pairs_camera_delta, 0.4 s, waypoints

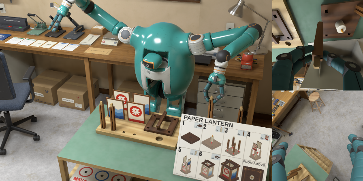R -478 -355 1992, -49 87 3, -33 -21 92, 126, tips 0 -75 146, 12 74 147, -12 74 147. L 400 50 1825, -21 96 19, 85 27 -44, 15, tips 0 17 144, 12 -16 146, -12 -16 146. Base. Camera 1221, -3 -86 -51

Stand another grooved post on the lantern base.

R: position x=+0 y=+0 z=+0 rotation rx=+0.1 ry=+0.0 rz=+0.0 | L: position x=+40 y=+5 z=+26 rotation rx=-0.1 ry=-6.7 rz=-4.2 grip=-15 thumb thumb_x=+0 thumb_y=-25 thumb_z=-13 index index_x=+0 index_y=+22 index_z=-10 middle middle_x=+0 middle_y=+20 middle_z=-9 | base forward=+0 left=+0 turn_left=+0.0
